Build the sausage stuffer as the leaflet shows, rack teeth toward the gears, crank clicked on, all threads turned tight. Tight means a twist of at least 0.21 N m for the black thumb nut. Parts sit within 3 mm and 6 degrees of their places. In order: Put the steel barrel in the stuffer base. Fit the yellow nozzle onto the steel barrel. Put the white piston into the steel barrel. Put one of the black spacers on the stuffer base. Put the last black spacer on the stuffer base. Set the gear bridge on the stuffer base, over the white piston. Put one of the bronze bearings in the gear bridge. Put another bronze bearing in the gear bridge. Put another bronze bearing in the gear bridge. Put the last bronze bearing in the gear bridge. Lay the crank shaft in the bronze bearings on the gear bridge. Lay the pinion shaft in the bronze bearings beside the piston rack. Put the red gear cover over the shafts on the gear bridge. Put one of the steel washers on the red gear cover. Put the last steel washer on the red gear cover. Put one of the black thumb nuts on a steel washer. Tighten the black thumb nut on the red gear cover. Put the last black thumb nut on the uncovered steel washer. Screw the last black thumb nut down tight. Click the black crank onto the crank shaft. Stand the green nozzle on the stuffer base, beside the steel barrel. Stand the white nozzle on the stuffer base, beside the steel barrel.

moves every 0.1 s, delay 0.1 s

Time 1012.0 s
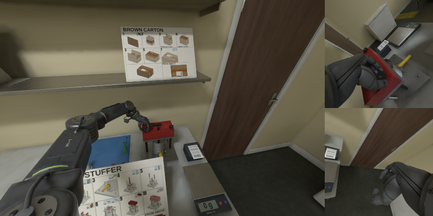C531 R611570291500600500550500587017t514519590i514560591m505537563r491534555l482533550e619540198 L468634397499600499400499494021t515478604i520445605m505444605r491466548l482466544e425573329 E530531

L500500499500500500500
Lt494484495i499509498r500499499l500499499
hold
L500499500
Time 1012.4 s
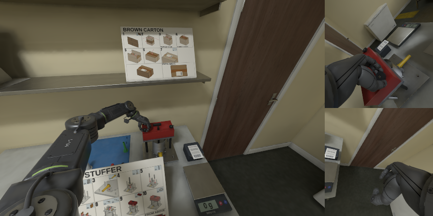C531 R612570291500600500550500587017t514519590i514560591m505537563r491534555l482533550e620540198 L468635396499600499400499494021t513478604i520445605m505443605r491465547l482465543e424573329 E530531

hold
Lt498487496i499506498m500507498r500499500
L500498502t500495499i499502499m500503499
L500497502501497499500t501500500i500499500m500499500r500501500
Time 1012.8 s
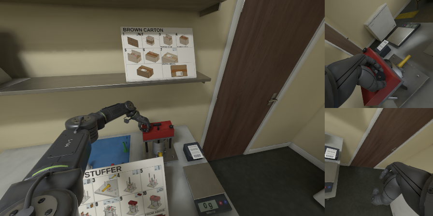C531 R612570291500600500550500587017t514519590i514560591m505537563r491534555l482533550e620540198 L468634396499600499400499494021t511478604i521446605m505443605r492464547l482465543e424573329 E530531

L500497503501478500500t500501500i500499500r500501500
L499498502501456500500t499501500i500498500m500498500
L499498500501443500500t498502500i500498500m500497500
L499498498501440499500t499504500i499495500m500495500r500500501l500500501
